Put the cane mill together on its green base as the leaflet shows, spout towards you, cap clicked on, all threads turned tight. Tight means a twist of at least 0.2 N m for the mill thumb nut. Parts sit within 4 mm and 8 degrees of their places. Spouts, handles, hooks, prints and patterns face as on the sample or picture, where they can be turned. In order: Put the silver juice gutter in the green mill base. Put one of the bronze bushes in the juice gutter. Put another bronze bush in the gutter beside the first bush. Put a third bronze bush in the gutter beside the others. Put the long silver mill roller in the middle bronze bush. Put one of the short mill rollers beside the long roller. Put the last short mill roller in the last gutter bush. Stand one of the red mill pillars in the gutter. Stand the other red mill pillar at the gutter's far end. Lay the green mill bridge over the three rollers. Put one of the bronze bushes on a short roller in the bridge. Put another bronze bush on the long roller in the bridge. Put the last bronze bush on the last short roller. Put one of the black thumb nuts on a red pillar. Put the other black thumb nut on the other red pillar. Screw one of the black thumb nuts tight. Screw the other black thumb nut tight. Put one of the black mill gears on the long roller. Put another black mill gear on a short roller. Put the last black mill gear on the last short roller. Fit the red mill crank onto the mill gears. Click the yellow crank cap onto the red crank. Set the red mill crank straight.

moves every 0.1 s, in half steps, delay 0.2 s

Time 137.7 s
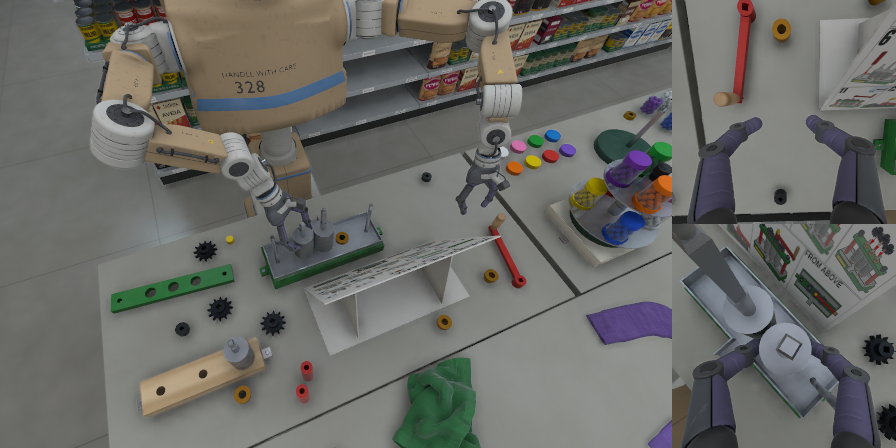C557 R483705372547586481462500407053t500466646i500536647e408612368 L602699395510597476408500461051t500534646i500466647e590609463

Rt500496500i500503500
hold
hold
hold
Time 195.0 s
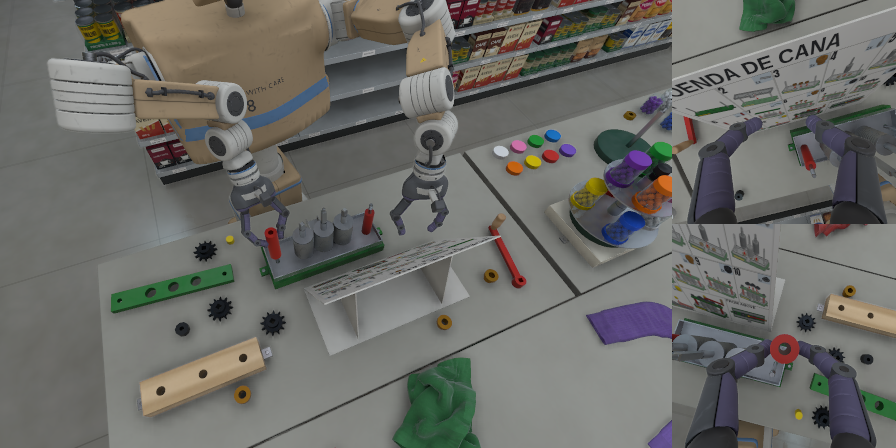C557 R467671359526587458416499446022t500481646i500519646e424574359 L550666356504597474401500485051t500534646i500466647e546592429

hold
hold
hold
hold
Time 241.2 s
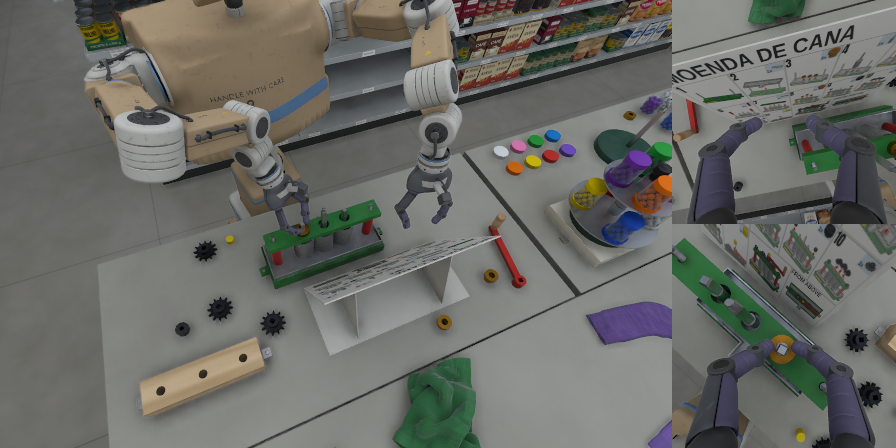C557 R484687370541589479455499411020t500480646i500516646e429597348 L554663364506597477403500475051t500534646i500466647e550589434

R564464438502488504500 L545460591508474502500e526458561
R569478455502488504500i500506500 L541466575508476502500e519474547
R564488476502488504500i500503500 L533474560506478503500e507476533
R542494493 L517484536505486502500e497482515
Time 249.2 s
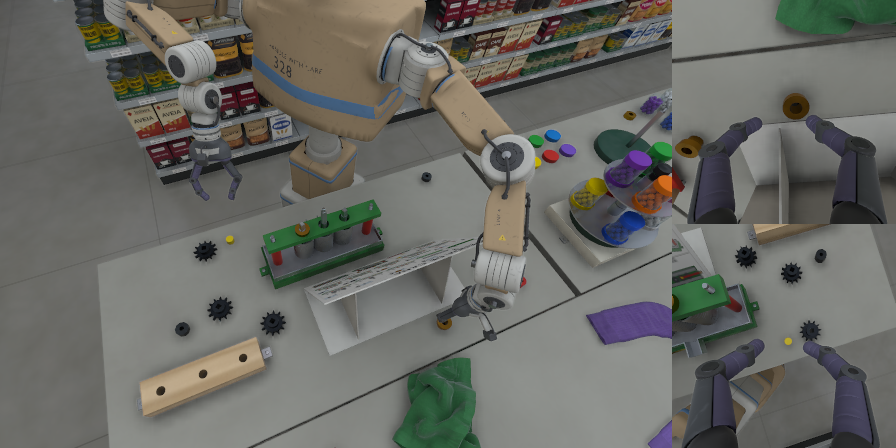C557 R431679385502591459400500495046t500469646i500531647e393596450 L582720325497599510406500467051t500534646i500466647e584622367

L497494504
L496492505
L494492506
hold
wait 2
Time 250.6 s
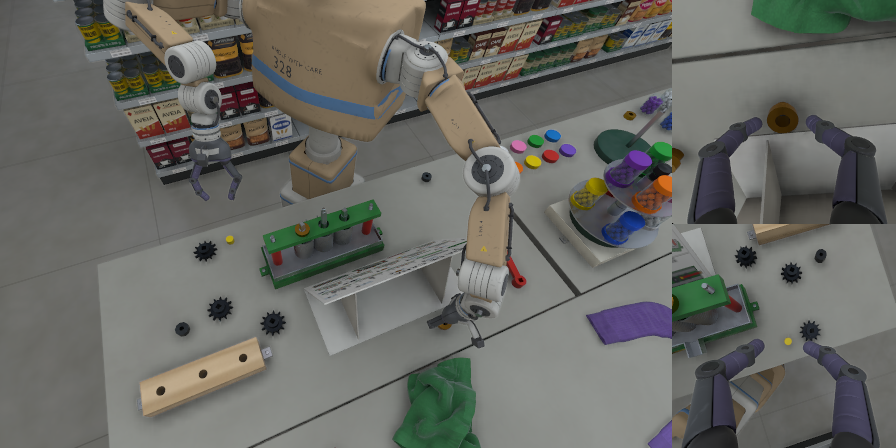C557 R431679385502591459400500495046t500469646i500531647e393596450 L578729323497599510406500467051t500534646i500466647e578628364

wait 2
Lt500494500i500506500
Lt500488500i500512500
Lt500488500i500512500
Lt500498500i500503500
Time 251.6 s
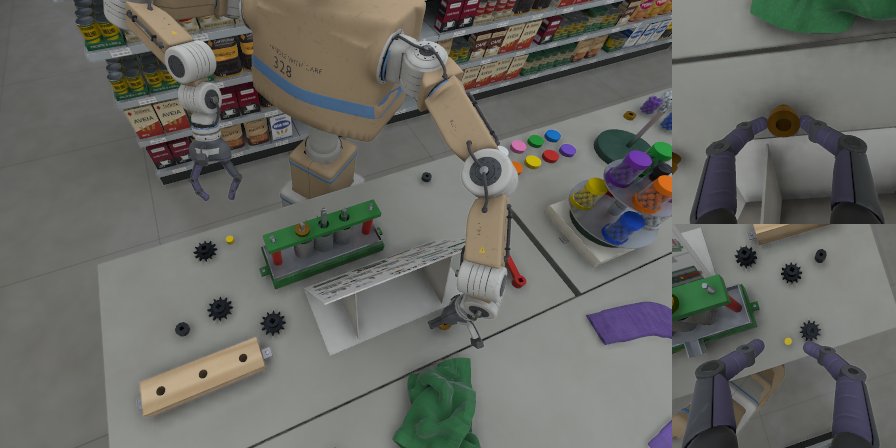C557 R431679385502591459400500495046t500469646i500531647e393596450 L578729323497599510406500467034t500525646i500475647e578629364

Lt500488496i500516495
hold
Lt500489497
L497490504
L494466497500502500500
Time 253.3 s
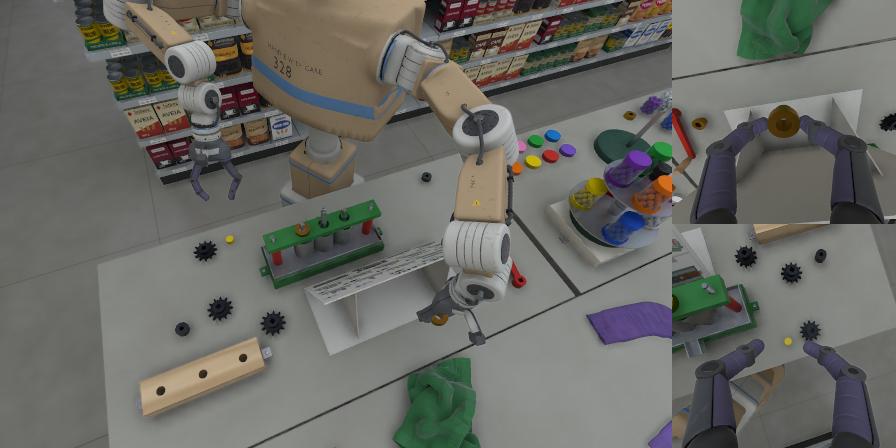C557 R431679385502591459400500495046t500469646i500531647e393596450 L557676312499600504404500474032t500524646i500476646e566599363

L439404547492510498500e501426531
L440412553493512499500e499432535
L439414559493514499500e495436537
L439420568493514499500e493438538
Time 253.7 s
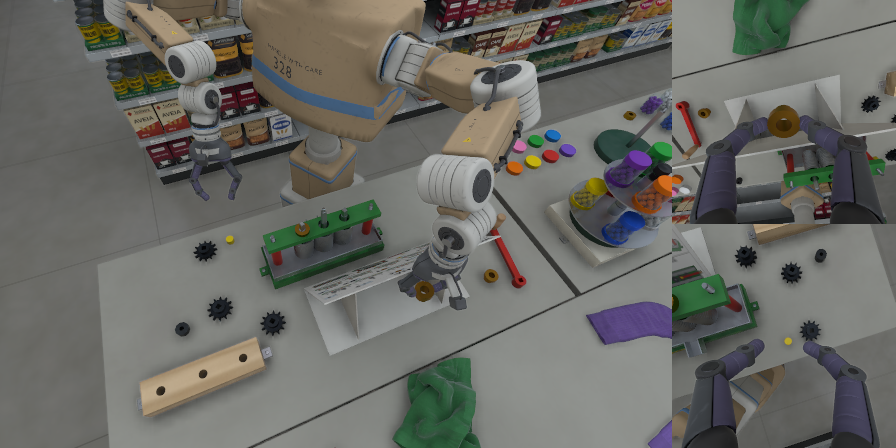C557 R431679385502591459400500495046t500469646i500531647e393596450 L545658320501600498402501481032t500524646i500476646e568583370

L441426571493516499500e493444538
L439432576493518499500e492450536
L438434582493520499500e488450541
L439442588496522500500e487452543
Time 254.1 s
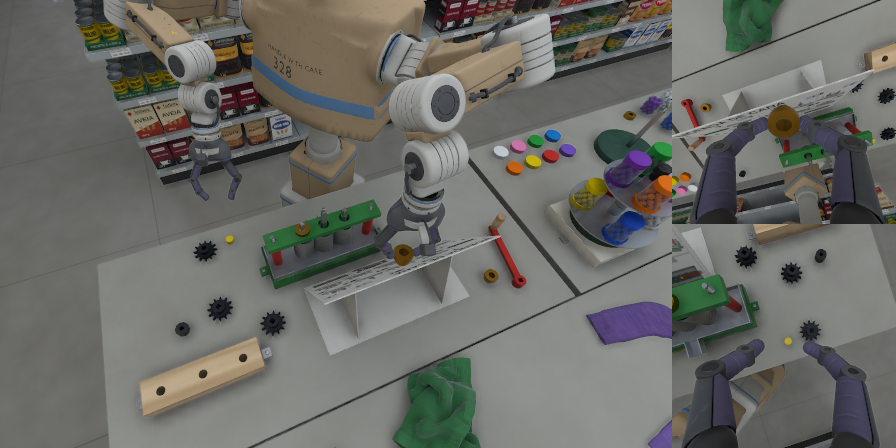C557 R431679385502591459400500495046t500469646i500531647e393596450 L533643333501600491400501492032t500524646i500476646e569571378

L438448595496524500500e488458541
L439460597496526502500e490470533
L438468600496530502500
L437482603499534503500
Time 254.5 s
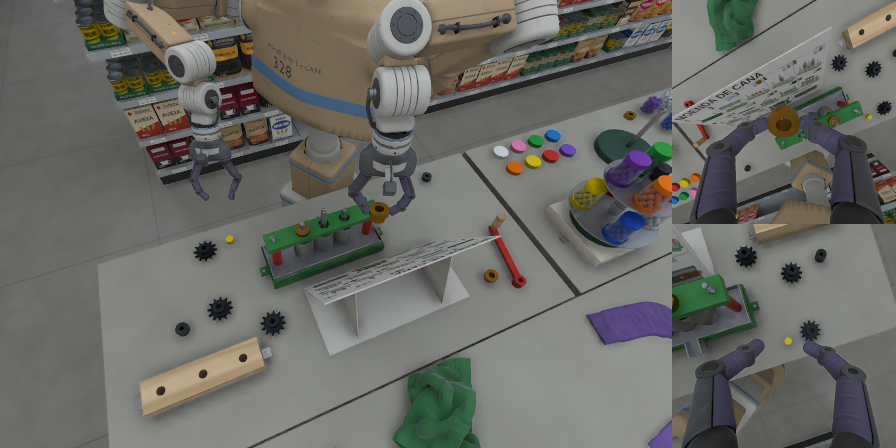C557 R431679385502591459400500495046t500469646i500531647e393596450 L521633351500599486400501508032t500524646i500476646e568563387

L437494603503536501500
L441512596504536500500
L445528587506538499500
L450548575511540499500
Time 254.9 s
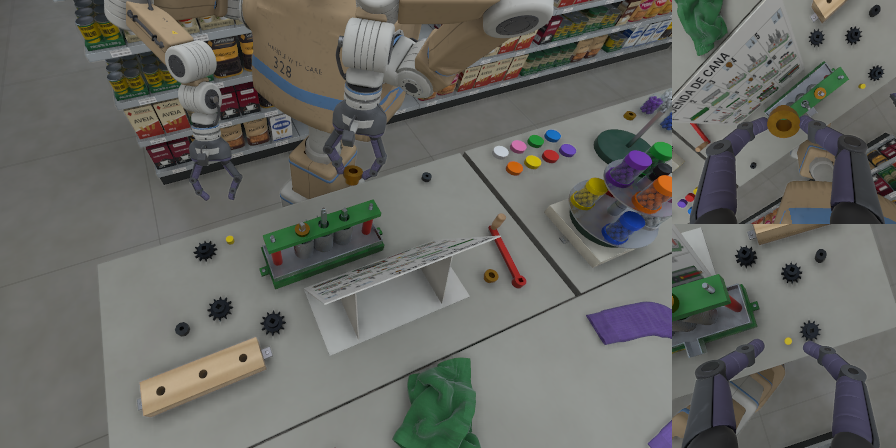C557 R431679385502591459400500495046t500469646i500531647e393596450 L507632372497599486406502534032t500524646i500476646e565559391

L456566561514540497500
L464580538515538494500
L472592520516538491500
L479602500518536490500
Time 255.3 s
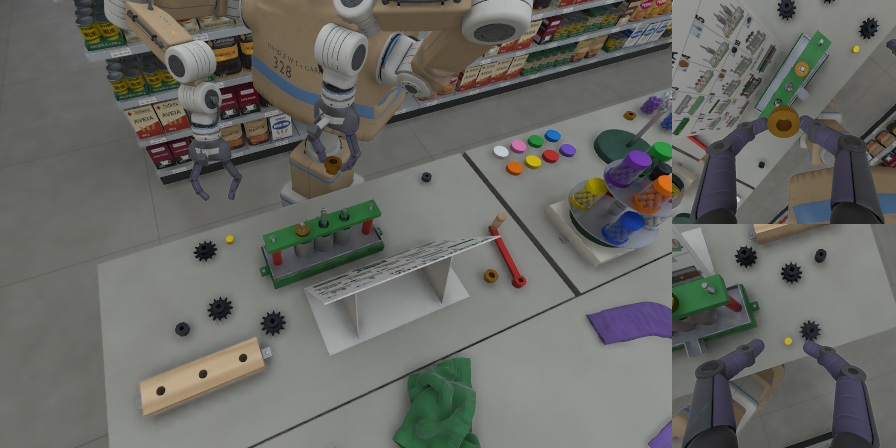C557 R431679385502591459400500495046t500469646i500531647e393596450 L500647382499600495419502558032t500524646i500476646e556562385

L485602485517532489500
L491588475514528488500
L496566477511524492500
L499536485505516497500
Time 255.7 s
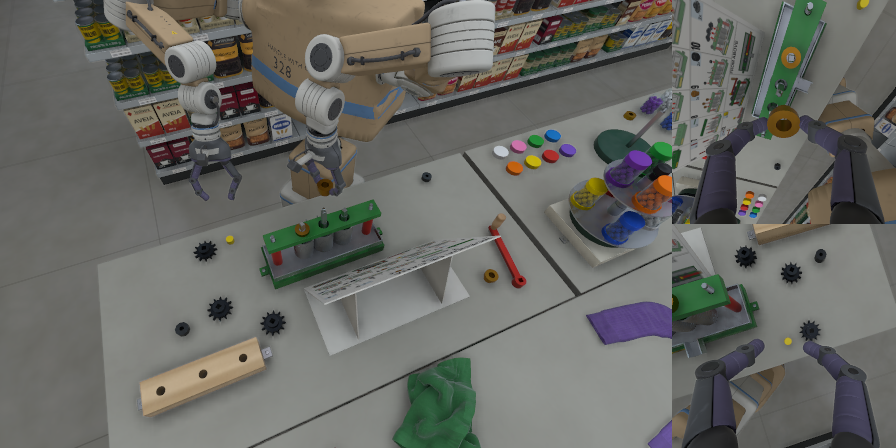C557 R431679385502591459400500495046t500469646i500531647e393596450 L497665379507600504432502573032t500524646i500476646e544573375

L501510497500506500500
hold
hold
hold
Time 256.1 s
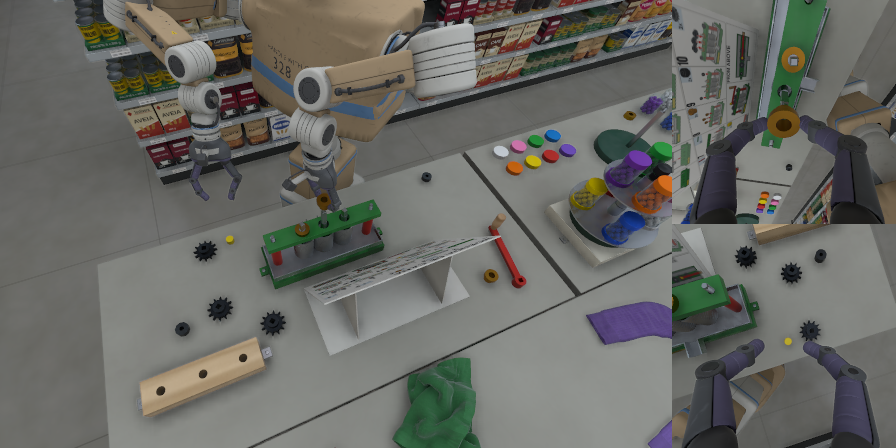C557 R431679385502591459400500495046t500469646i500531647e393596450 L497670377509599506437501578032t500524646i500476646e541576373

hold
hold
hold
hold
hold
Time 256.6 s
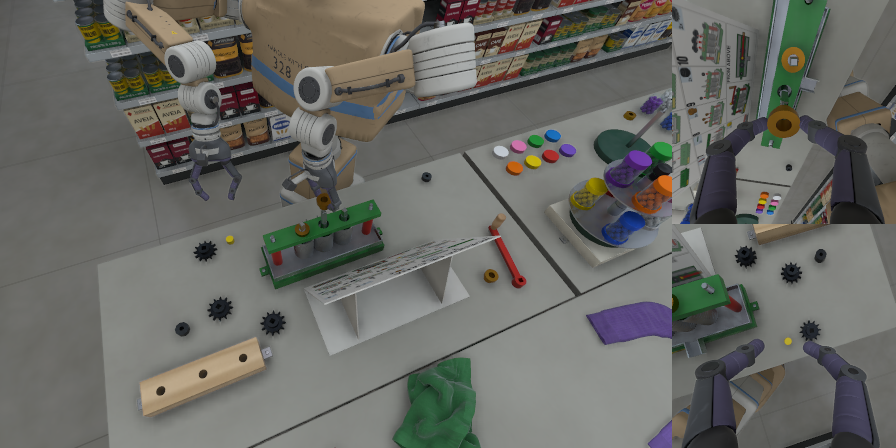C557 R431679385502591459400500495046t500469646i500531647e393596450 L497670377509599506437501577032t500524646i500476646e541576373

L502498504
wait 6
L499502503501500502500
L499506503502500504500
L499506503
L499504503
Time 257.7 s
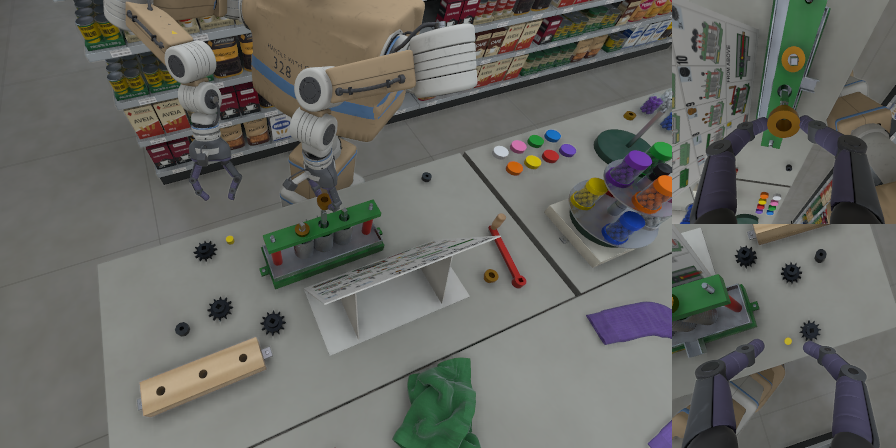C557 R431679385502591459400500495046t500469646i500531647e393596450 L497671377508599507437500577032t500524646i500476646e542577372

L499504503
L500508504
L500518504e489508497
L501526502
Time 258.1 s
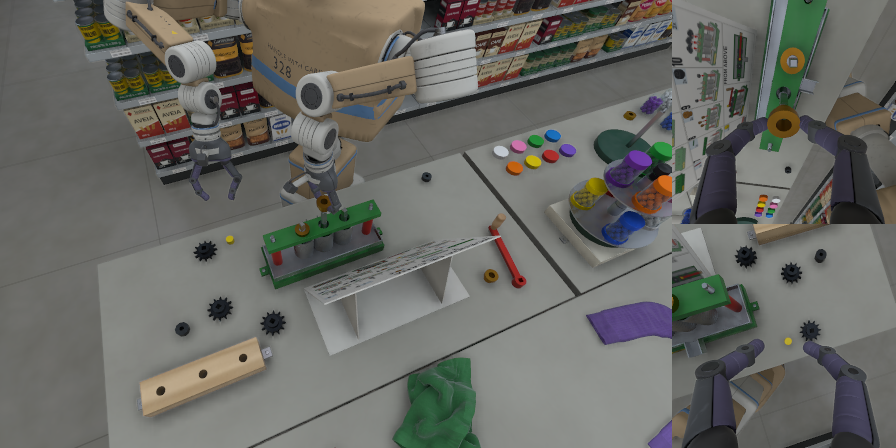C557 R431679385502591459400500495046t500469646i500531647e393596450 L497673377508599507437499577032t500524646i500476646e542578372

L501520502
L499506503
hold
hold
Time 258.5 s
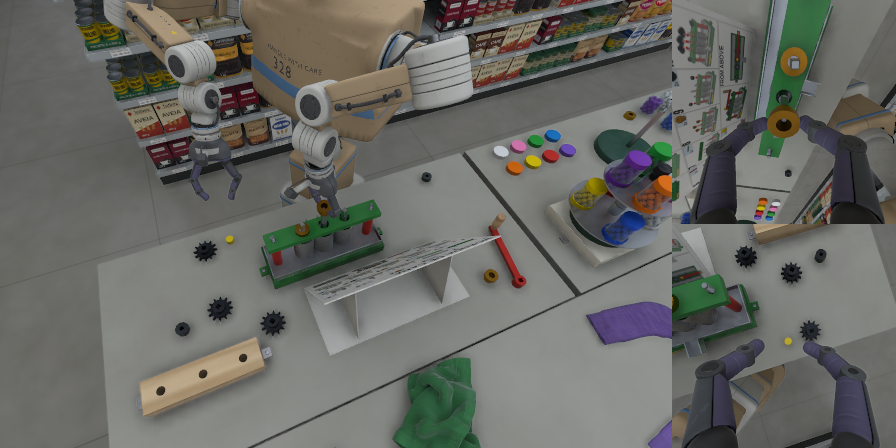C557 R431679385502591459400500495046t500469646i500531647e393596450 L497677377508599507437499577032t500524646i500476646e540579371

hold
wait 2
L500518504
L500538504
L501542502
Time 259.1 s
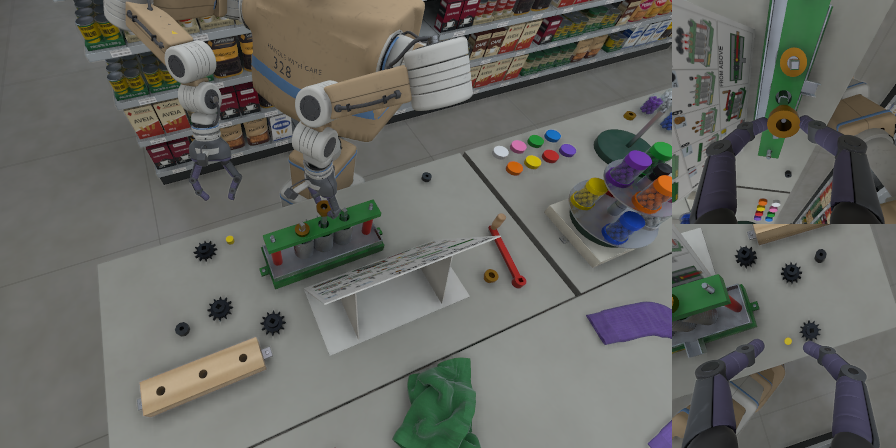C557 R431679385502591459400500495046t500469646i500531647e393596450 L497677377507599507437499577032t500524646i500476646e540580370

L501532502
L502518504
hold
hold
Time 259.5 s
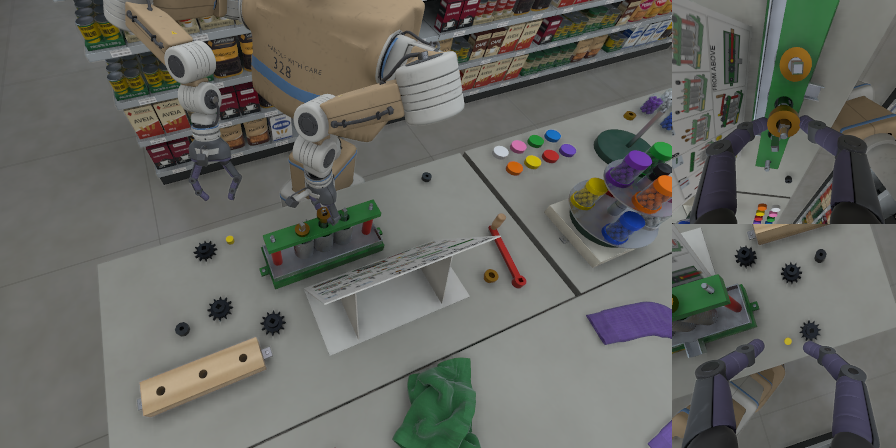C557 R431679385502591459400500495046t500469646i500531647e393596450 L497686377508599507437499577032t500524646i500476646e537585368

L499496503
hold
L499500503
L500504504
L500506504
L500504504
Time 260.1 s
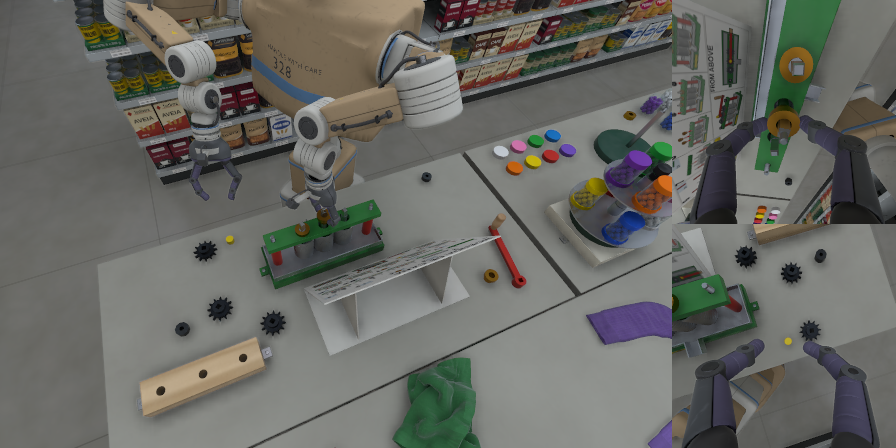C557 R431679385502591459400500495046t500469646i500531647e393596450 L497687377508599507437499577032t500524646i500476646e537586368

L499506503e500516491
L501506502e500522488
L502504504
hold
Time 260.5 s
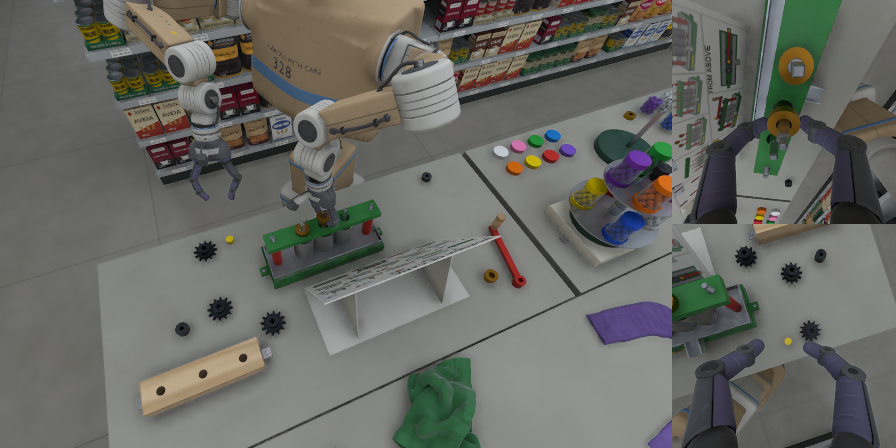C557 R431679385502591459400500495046t500469646i500531647e393596450 L497688378507599507437499577032t500524646i500476646e537588366

Lt500488496i500515496
hold
hold
hold
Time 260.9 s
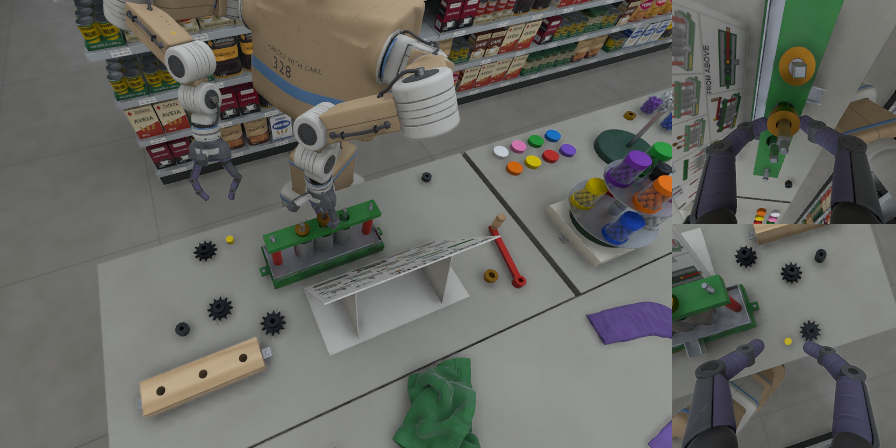C557 R431679385502591459400500495046t500469646i500531647e393596450 L497689377507599507437499577032t500524646i500475646e537589366

hold
hold
L499500503501500497500
L497504504502500495500
L497506504
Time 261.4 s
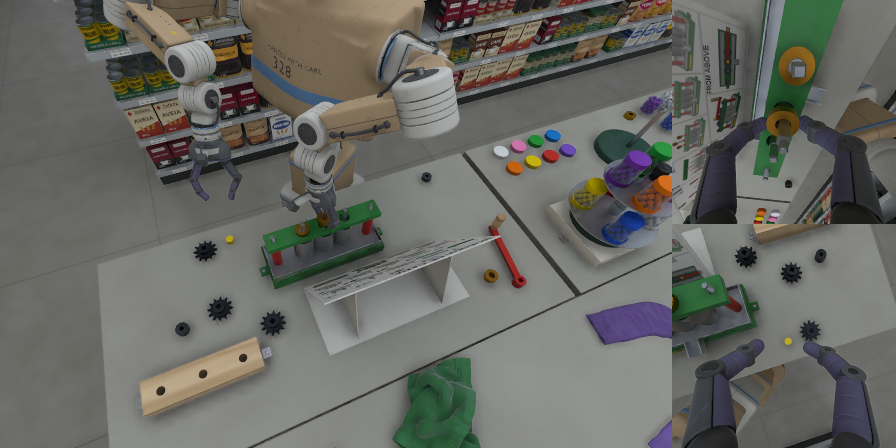C557 R431679385502591459400500495046t500469646i500531647e393596450 L497689378508599507437499577032t500524645i500475646e537589366

L499506503
L502506504
L502506504
hold
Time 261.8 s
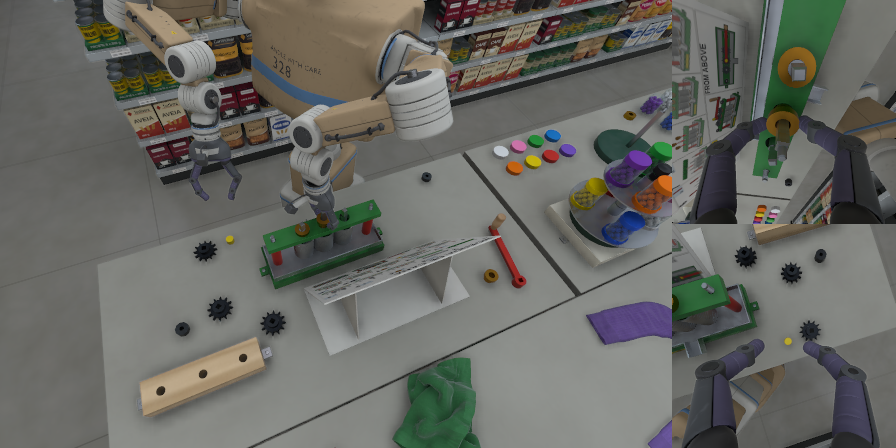C557 R431679385502591459400500495046t500469646i500531647e393596450 L497691378510599508437500577032t500524645i500475646e535590366

L499500503499500498500
hold
hold
hold
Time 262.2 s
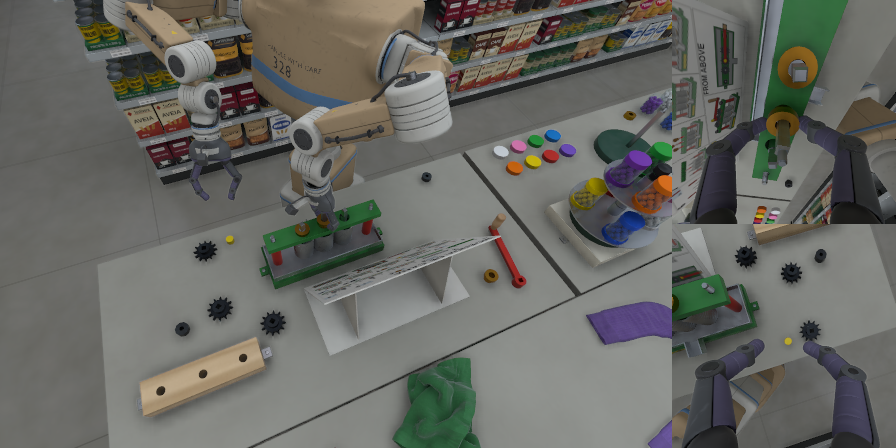C557 R431679385502591459400500495046t500469646i500531647e393596450 L497692378510599508437501577032t500523645i500475646e534591366

Lt500490497i500517495
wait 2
L502504504
L502510504
hold
L501504502
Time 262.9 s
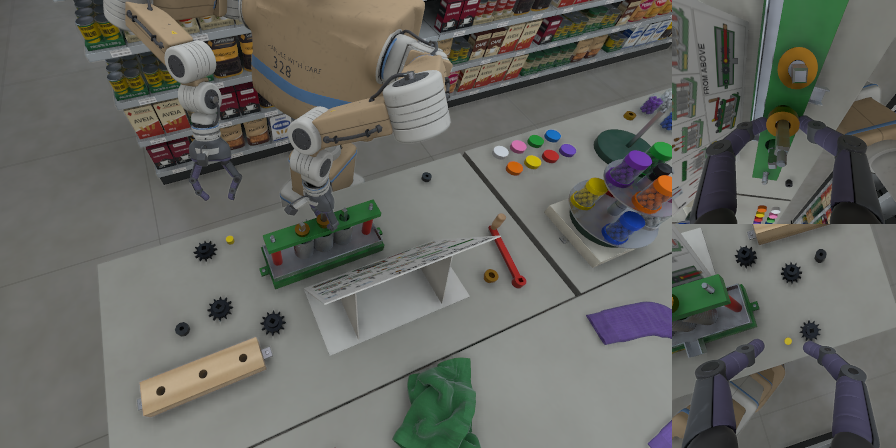C557 R431679385502591459400500495046t500469646i500531647e393596450 L497692378510599507437501577032t500523645i500475646e534591366

hold
hold
Lt500492498i500513497
Lt500497499i500504499
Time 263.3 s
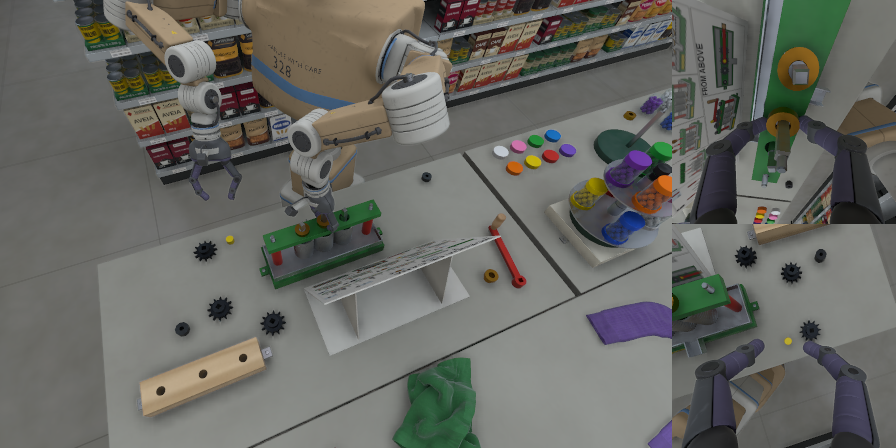C557 R431679385502591459400500495046t500469646i500531647e393596450 L497693378511599507437501577032t500524645i500475646e534591366

Lt500501500i500499500
Lt500503500i500497500
Lt500505500i500495500
Lt500507500i500495500
L500498504i500497500
Lt500502500
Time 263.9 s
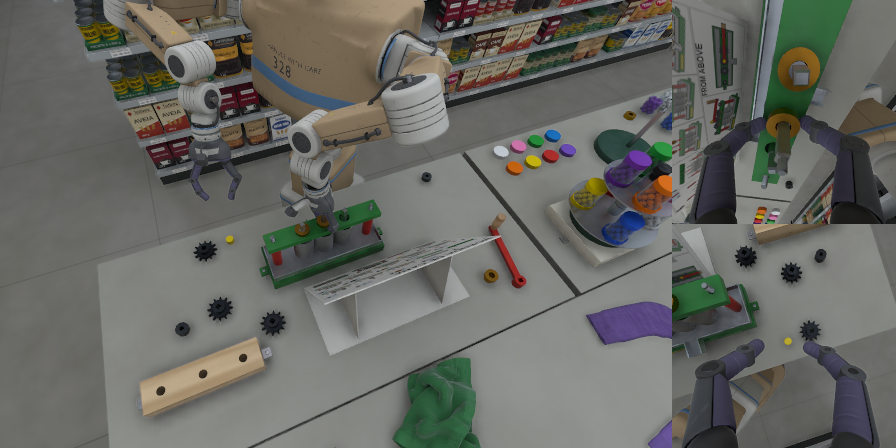C557 R431679385502591459400500495046t500469646i500531647e393596450 L497693377511599507437501577041t500528645i500471646e534592366

L500496504t500500501
L501484502
L500474500501500502500
L500472500
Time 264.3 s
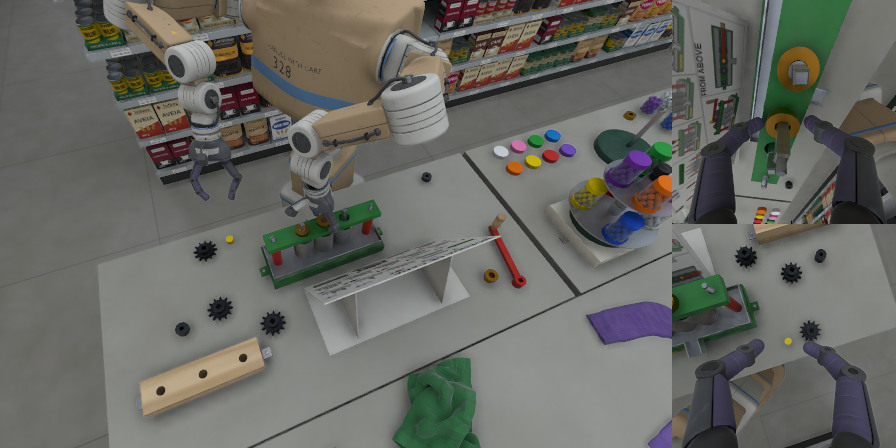C557 R431679385502591459400500495046t500469646i500531647e393596450 L497693378511599507437501577046t500532646i500469646e534591366

L500476500
L501484502
L499492503
hold
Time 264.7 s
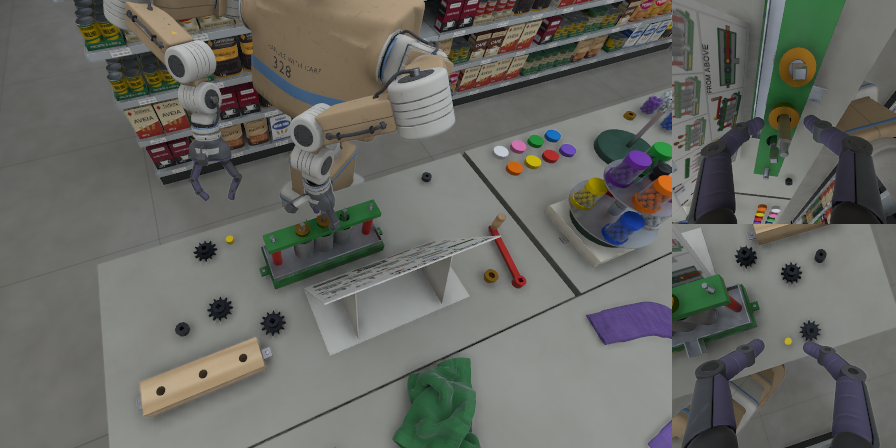C557 R431679385502591459400500495046t500469646i500531647e393596450 L497688377510599508437500577046t500531646i500469646e536589366

hold
Lt500491500i500510500
Lt500487500i500513500
hold
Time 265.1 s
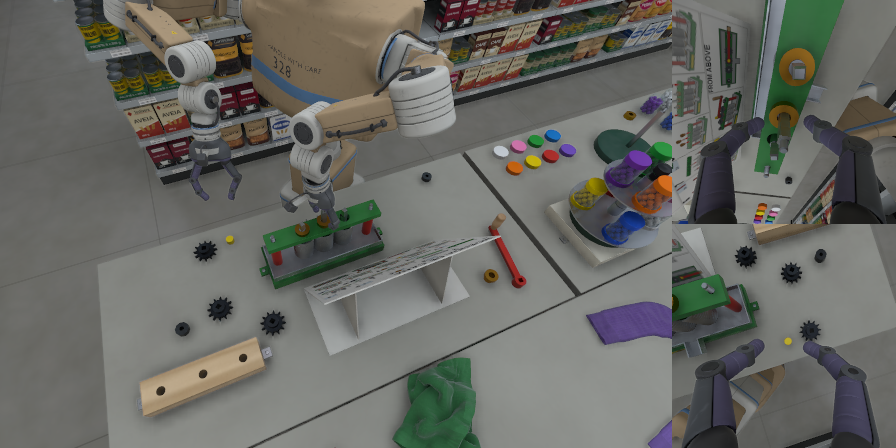C557 R431679385502591459400500495046t500469646i500531647e393596450 L497688377510599508437500577037t500527646i500473647e536589366

hold
hold
hold
hold
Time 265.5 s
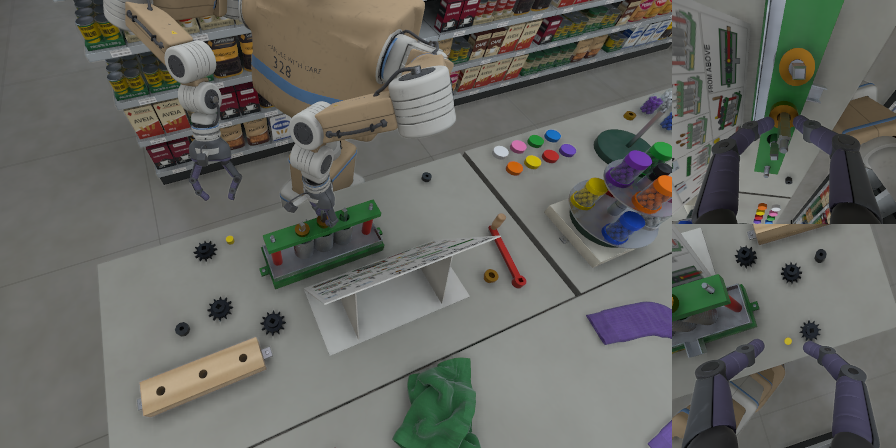C557 R431679385502591459400500495046t500469646i500531647e393596450 L497688377510599508437500577020t500519646i500482646e536589366

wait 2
L501504502
L501510502
L499512503
L500514504
L502518504i500502501
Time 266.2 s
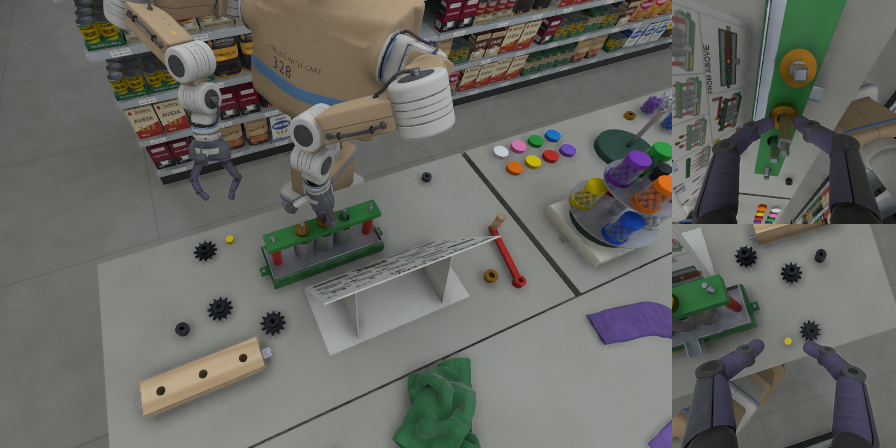C557 R431679385502591459400500495046t500469646i500531647e393596450 L497690377510599508437500577020t500518646i500481646e536590366

L502518504t500501500
L500520504i500502502
L500524504
L500524504i500500504
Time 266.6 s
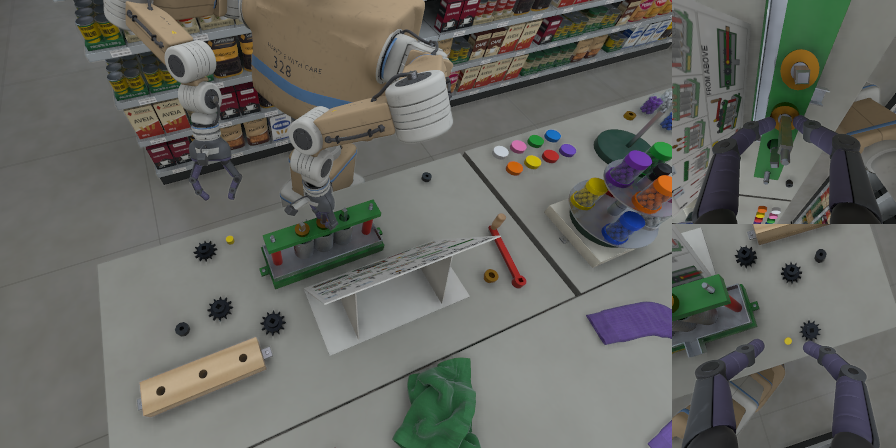C557 R431679386502591459400500495046t500469646i500531647e393596449 L497691377510599507437501577020t500519646i500483645e535591366

hold
hold
R477498508500504500500 L499498507i500499501
R453498519500506500500 L496470505i500500501
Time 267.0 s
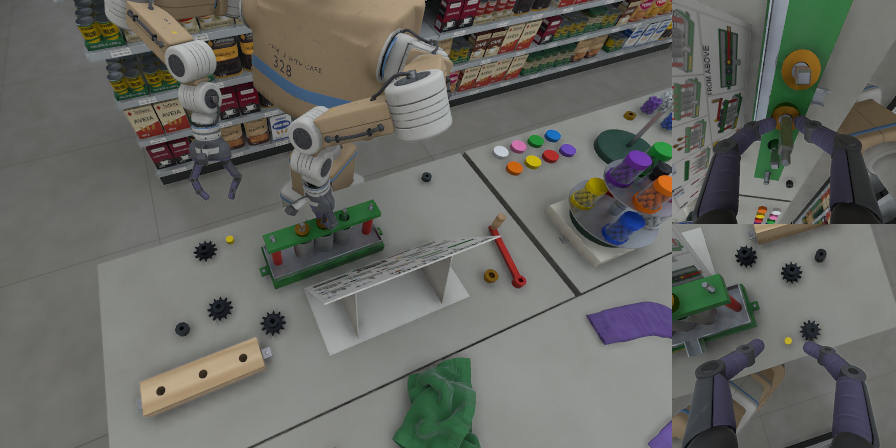C557 R431679386502591459400500495046t500469646i500531647e393596449 L497691377510599507437502577019t500520646i500484645e535591366

R429496529498508501500 L478446489498502505500t500503500i500498499
R416496539497510499500 L462430473494504510500t500512500i500488500
R409498543497510499500 L458432452492504511500t500514500i500484500
R409498538500510500500 L461440437492504511500
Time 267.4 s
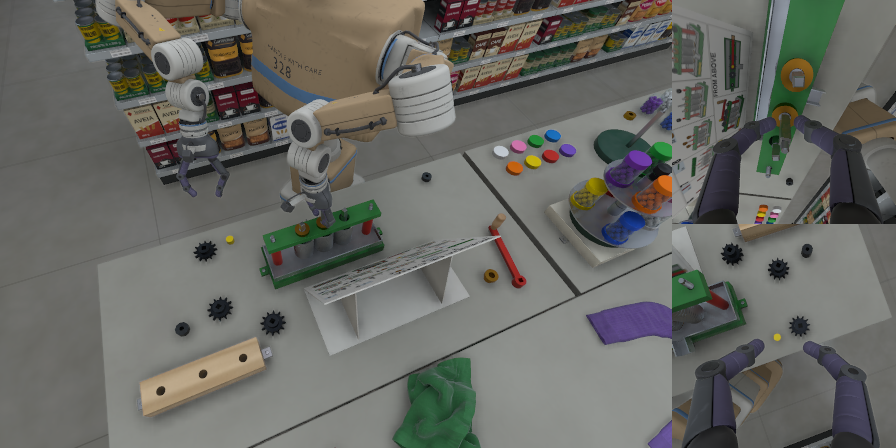C557 R418679390500591458400500500046t500469646i500531647e384596457 L493683374507600505438500578026t500524646i500481646e536586368

R423500531500510500500 L469450439493502508500i500492500
R442498523500508500500 L480456454493502508500
R467498515498506501500 L489470476
hold
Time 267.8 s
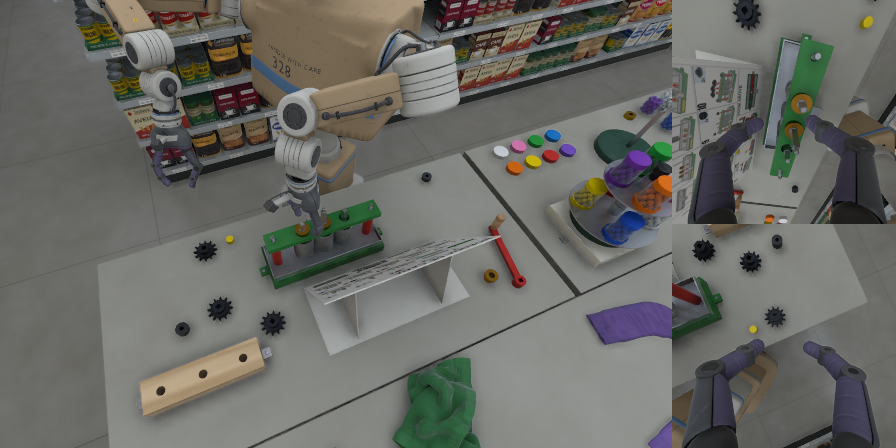C557 R402679396498590457400501507046t500469646i500531647e374598468 L486672362501600501439500579050t500534646i500467646e537581370

hold
R503498501
hold
hold
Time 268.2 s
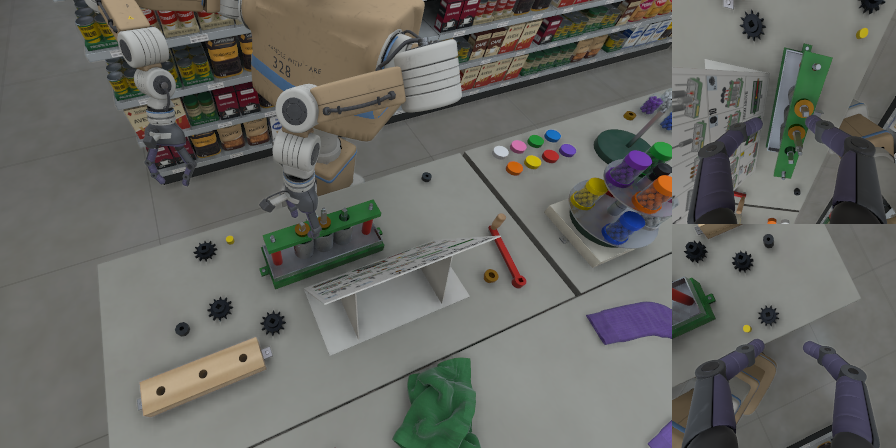C557 R400679396497590457400500508046t500469646i500531647e374598469 L485671360500600500439500580050t500534646i500467646e537581370

L503500501
hold
hold
hold
B500500502
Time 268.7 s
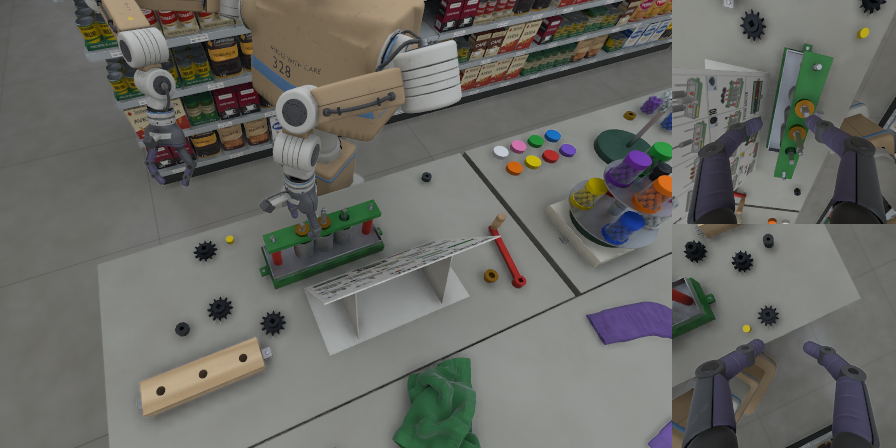C557 R400679397497590457400500508046t500469646i500531647e374598469 L486671360500600500439500580050t500534646i500467646e537581370

B499501510
B498503522
B498505535
B497506545
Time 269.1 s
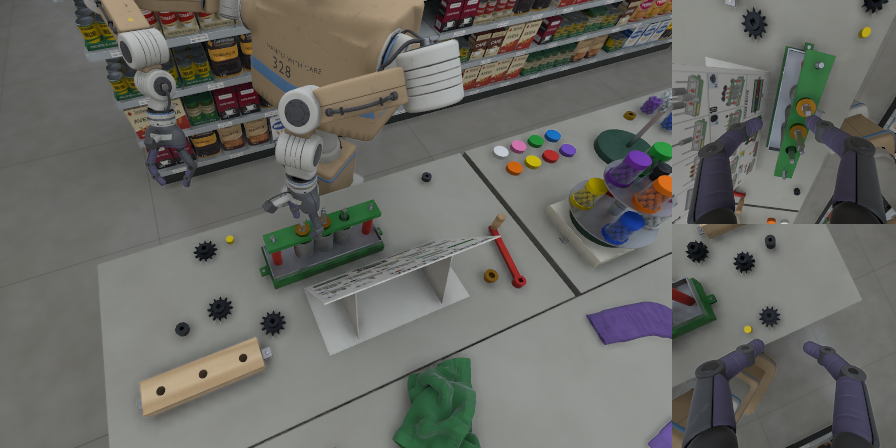C557 R403679394498590457400500505046t500469646i500531647e375598465 L489671360500600500437500578050t500534646i500467646e540581372

B496507556
B495508565
B495509573
B494509577
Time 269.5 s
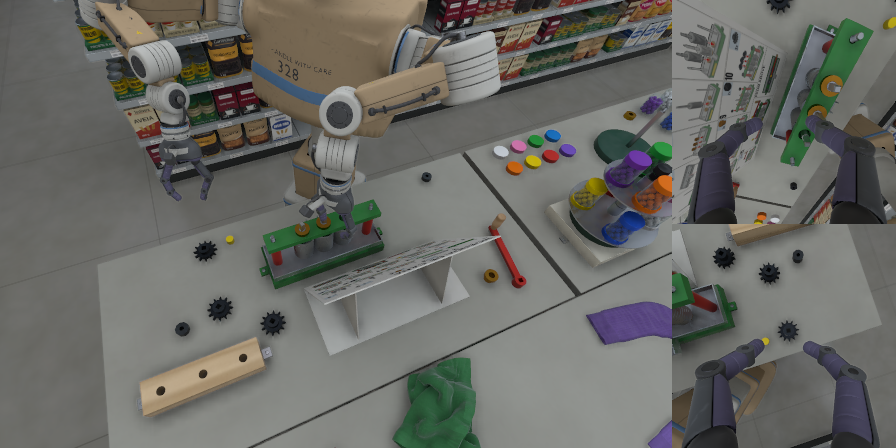C557 R419679381505590457401500490046t500469646i500531647e380598447 L510671360500600500426500567050t500534646i500467646e559581380

B494510581
L502498504 B494510582
B494510582
B494510581
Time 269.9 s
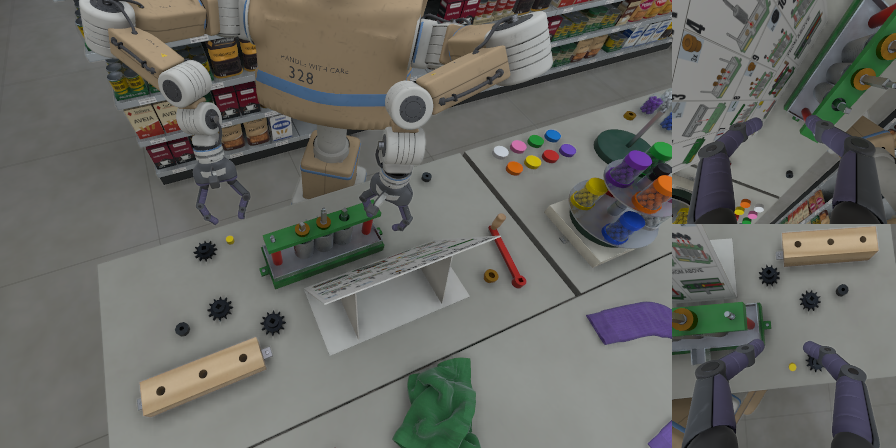C557 R450679365515590460406500465046t500469646i500531647e394598422 L543671368500600500412500547050t500534646i500467646e583581396

B494510578
B495509570
B496508563
R496498502500500500500 B496506554
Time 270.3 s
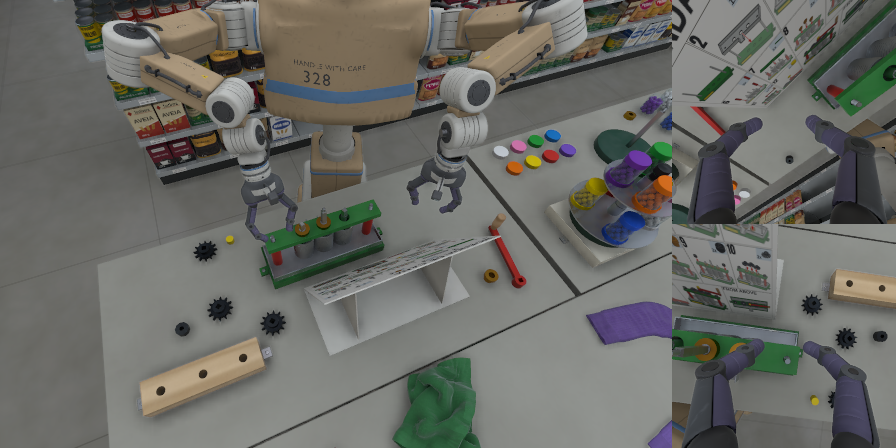C557 R480679358523590464416500446046t500469646i500531647e412598401 L569671381499600500404500527050t500534646i500467646e602581418

R496498502 B497505544
B497504533
B499503521
hold
